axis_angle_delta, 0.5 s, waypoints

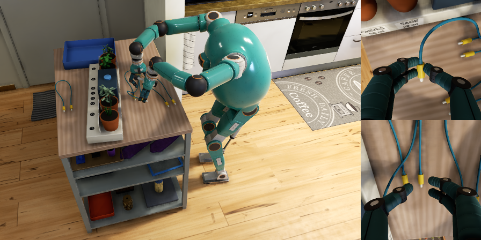R 532 28 83, -3 6 -100, -99 -11 3, 25, tips 0 -22 145, 12 20 146, -12 20 146. L 524 199 127, 34 -3 -94, -20 -98 -4, 6, tips 0 12 144, 12 -10 146, -12 -11 147. Base. Camera 523 1566 1293, -11 -71 -70, -99 13 2

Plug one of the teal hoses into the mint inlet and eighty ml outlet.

right position: -0.1 1.2 -6.6; gripper: 2.2; thumb: 0.0 0.2 0.0; index: 0.0 -0.1 0.1; middle: 0.0 -0.1 0.1
left position: 0.0 0.0 0.0; gripper: 0.0; thumb: 0.0 -3.0 -1.9; index: 0.0 2.4 -1.2; middle: 0.0 2.7 -1.4
base: 0.0 0.0 0.0
